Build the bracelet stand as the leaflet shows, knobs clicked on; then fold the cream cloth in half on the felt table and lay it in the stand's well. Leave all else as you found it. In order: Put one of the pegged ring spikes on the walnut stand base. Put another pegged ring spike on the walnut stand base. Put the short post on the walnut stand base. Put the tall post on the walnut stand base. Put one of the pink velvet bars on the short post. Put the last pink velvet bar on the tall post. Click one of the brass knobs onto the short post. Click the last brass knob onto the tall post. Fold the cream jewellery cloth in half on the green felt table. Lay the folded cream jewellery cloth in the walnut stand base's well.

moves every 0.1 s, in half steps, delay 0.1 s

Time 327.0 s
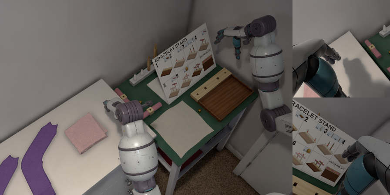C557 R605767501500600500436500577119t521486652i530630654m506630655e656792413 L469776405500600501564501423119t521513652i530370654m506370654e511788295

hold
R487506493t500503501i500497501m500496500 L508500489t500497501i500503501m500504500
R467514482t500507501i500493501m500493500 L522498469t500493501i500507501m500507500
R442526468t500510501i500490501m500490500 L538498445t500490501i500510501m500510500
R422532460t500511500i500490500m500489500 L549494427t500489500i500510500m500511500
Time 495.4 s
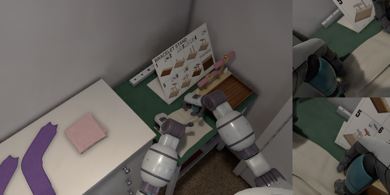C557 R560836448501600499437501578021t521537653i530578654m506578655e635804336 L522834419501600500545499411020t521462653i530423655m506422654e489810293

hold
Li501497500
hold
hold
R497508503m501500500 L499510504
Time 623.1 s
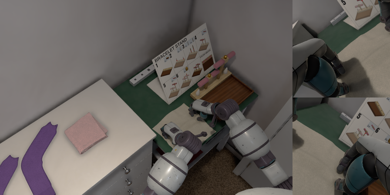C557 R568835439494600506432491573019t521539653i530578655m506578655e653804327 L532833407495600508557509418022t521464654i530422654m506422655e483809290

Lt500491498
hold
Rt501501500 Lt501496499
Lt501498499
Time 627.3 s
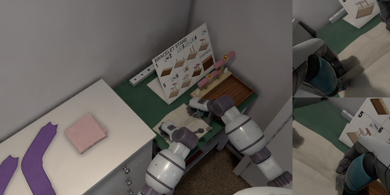C557 R565836442498600503432497573005t522548652i530573654m506574654e649803332 L530834409497600504557505418010t522456652i530425655m506426654e483808292

R501508499t499490502 Lt499505501
Rt499491502i500499500
Rt499493502i500498500 Li500502499
Rt500501501i500494499m500496500 Lt499499501i500506499m500503500
R503510497t500503500i500493499m500495500 Lt499498501i500506500m500505500
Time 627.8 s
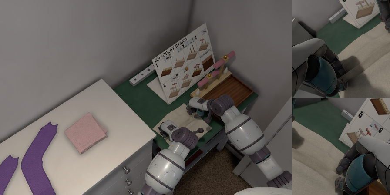C557 R565836442498600502432497573011t521542653i530573655m506574655e648803333 L530834409498600504557504418009t522456653i530427654m506426654e483808292

Rt500505500i500494500m500495500
Rt500504500i500495500m500495500 Lt500496500i500505500m500505500
Rt500504500i500495500m500495500 Lt500496500i500506500m500505500
Rt500505500i500494500m500495500 Lt500495500i500507499m500505500
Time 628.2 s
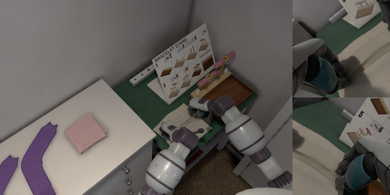C557 R565835441499600502432497573000t521546654i530566655m506568655e649803332 L530834409498600504557504418001t522453654i530432656m506432654e483808292

Rt500506500i500495500m500495500 Lt500494500i500508499m500505500
Rt500507499i500495499m500494499 Lt500499499i500505499m500505500
Rt500507499 Lt500495499m500501500
Rt501512496i499492497 Lt500487496i499509497m500503498
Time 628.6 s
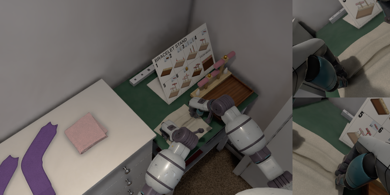C557 R565835442499600502432497573000t521546655i530564655m506563655e649803332 L530834409498600504557504418000t522454654i530434656m506436655e483808292

Rt501518494i499488495m500495497 Lt501481494i499513495m501504497
R501512501t502523492i499485494m501494496 Lt501478493i499515494m501506497
hold
Lt501479493
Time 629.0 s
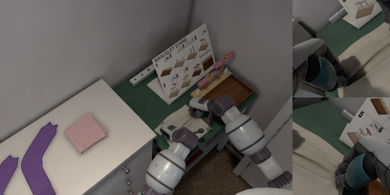C557 R565835441499600502432497573000t521547654i530564655m506563654e649803332 L530834409498600504557504418000t522451654i530434656m506436654e483808292

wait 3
R500508503 L497504503
R500504503 L497502503
R500502503 L497498503
R500498500 L499496501
R500494500 L501492501
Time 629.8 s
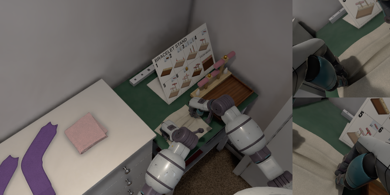C557 R565835442499600502432498573000t521547654i531564655m506563654e649803332 L529833409497600504557504418000t522451654i530434656m506436655e483808292

R500492500 L503492500
R500490500 L501490499
R499488499 L500488500
R499486499 L500486500
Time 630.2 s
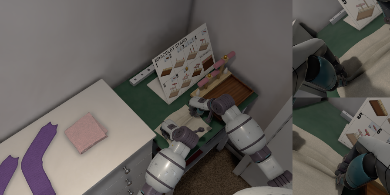C557 R565833442498600502432497573000t521548654i531564655m506563654e649802333 L530831409497600504557505418000t522451654i530434656m506436654e483808292

R499484499 L501484501
R499484499 L503482500
R499482499 L503482500
L501490501
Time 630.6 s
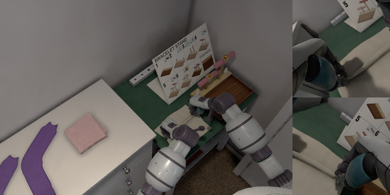C557 R565830441498600502432497573000t521548654i531564655m506563654e649802334 L530828410497600504557505418000t522451654i530434656m506436654e483808294

L500498500
R500502500
hold
hold
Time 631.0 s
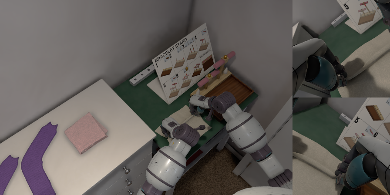C557 R565829441498600502432497573000t521548654i531564655m506563654e649802334 L530827410497600504557504418000t522451654i530434656m506436654e483808294

hold
hold
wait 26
R499488501501502501500 L499490501500502500500
R497474503503502503500 L497476506501504501500e487490510
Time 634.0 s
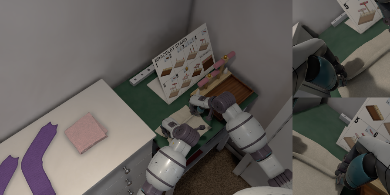C557 R565828441498600503432497573000t521548654i531564655m506563654e649802334 L530826410497600503556504417000t522451654i530434656m506436654e483807294

R494458506506502506500 L493462510506508503500e480486514
R493452507506502506500 L490454513507508504500e477486514
R489450509509502508500 L487454513509508506500
R486446514511502511500 L485450519513506507500
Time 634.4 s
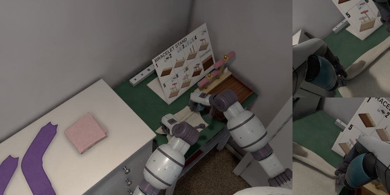C557 R563819443494600507433491574000t521548654i531563655m506563654e649801335 L528818412495600508552510415000t521451654i530434656m506436654e479805297

R485450516516502515500 L483452520518504510500
R485454519519502515500 L483454520521502513500
R485462519519500515500 L482460519521500513500
R485466519517500514500 L483466517518500510500
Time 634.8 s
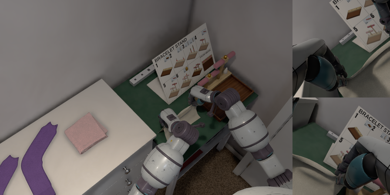C557 R559809447484597518436476573000t521548654i531563655m506563654e648802334 L524808416487597521549525416000t521451654i530434656m506436654e475803298

R487476516511500511500 L487476516514500508500
R490482510509500508500 L492482511510500507500e484492504
R496490507 L494490506
hold
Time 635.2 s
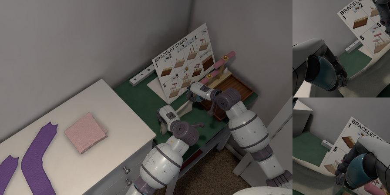C557 R557805450478594524437467571000t521548654i531563655m506563654e647803333 L522804419482594529547534419000t521451654i530434656m506437654e473801299

R500500500501500501500
hold
L500500500
hold
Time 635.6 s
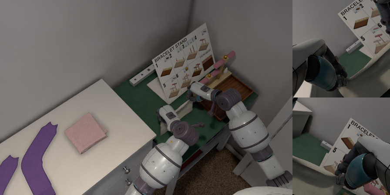C557 R557805450477594525438466571000t521548654i531563655m506563654e647803333 L522804419483594529547533419000t521451654i530434656m506437654e473801299

hold
hold
hold
hold
